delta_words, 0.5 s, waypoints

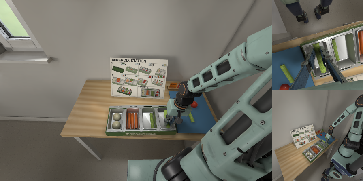R 187 607 306, -9 100 0, -100 -9 2, 20. Base. Camera 1580, 0 74 67, 100 0 0

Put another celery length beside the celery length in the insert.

R left 111 down 13 away 25 ccw 2 tipleft 4 close 4
